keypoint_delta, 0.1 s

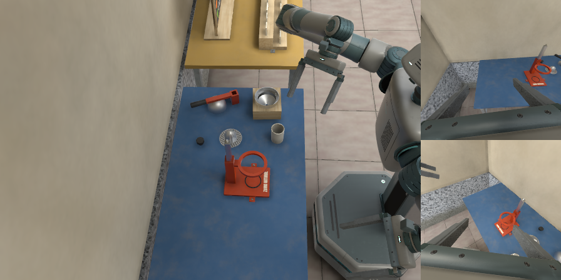R 219 1138 900, -40 72 -56, -72 13 68, 128. L 271 1172 389, -80 59 8, 5 -6 100, 128. Base. Camera 1581, -8 83 56, 100 10 0

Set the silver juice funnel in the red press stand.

R471499548466511508504507542 L500500501500500499500499499
